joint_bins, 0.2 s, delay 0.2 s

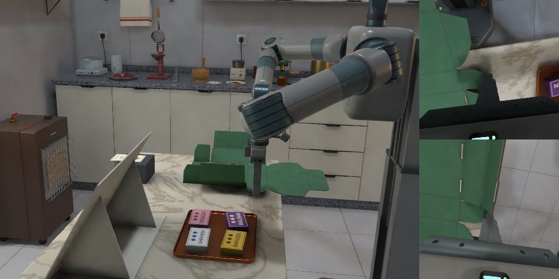R joints 88 45 -123 129 -114 65 -94, 427 -224 26, 0 0 -100, 5 -100 0, 0. L joints 72 46 -103 131 -117 80 -88, 408 195 26, 0 0 -100, -5 100 0, 0. Torso joints 773. Base. Camera 341 1572 595, 16 -95 -28, -99 -17 2

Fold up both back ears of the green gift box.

135 131 132 134 137 122 126 0 133 129 135 133 137 124 129 1 128 128 128 128
